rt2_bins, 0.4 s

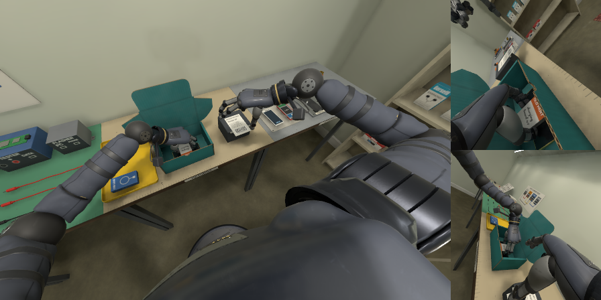R 420 -241 199, 22 31 -93, 53 76 38, 96, tips 15 -12 123, 23 106 124, 6 106 125, -10 40 66, -21 39 60. L 524 -53 28, 22 -4 -97, 5 100 -4, 47, tips 15 -13 124, 24 -75 125, 7 -75 126, -10 -42 56, -22 -42 51. Base. Camera 113 -33 568, 49 -26 -83, -47 -88 0

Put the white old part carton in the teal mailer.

0 128 128 128 128 128 128 0 128 128 128 128 128 128 128 128 128 128 128 128 128 128 128 128 129 154 128 128 128 79 128 137 128 128 117 128 128 117 128 128 128 130 127 129 131 128 128 128
